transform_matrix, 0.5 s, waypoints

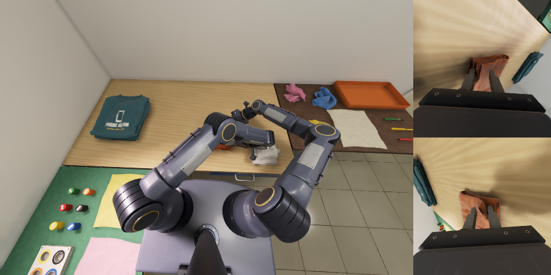R 563 -106 806, -1 67 -74, 0 -74 -67, 25. L 419 -116 803, 18 69 -71, -17 73 66, 32. Base. Head 3 60. Camera 40 1 1545, 49 3 -87, 5 -100 0
right matrix: 1.000 0.003 -0.005 0.563 0.006 -0.743 0.669 -0.106 -0.002 -0.669 -0.743 0.806; gripper: 0.025
left matrix: -0.970 -0.169 0.176 0.419 -0.002 0.728 0.686 -0.116 -0.244 0.664 -0.707 0.803; gripper: 0.032
base: 0.000 0.000 0.000
head: 0.051 1.052

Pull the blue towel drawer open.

right matrix: 1.000 0.003 -0.005 0.563 0.006 -0.743 0.669 -0.110 -0.002 -0.669 -0.743 0.808; gripper: 0.038
left matrix: -0.970 -0.169 0.176 0.419 -0.002 0.728 0.686 -0.121 -0.244 0.665 -0.706 0.805
head: 0.054 1.052
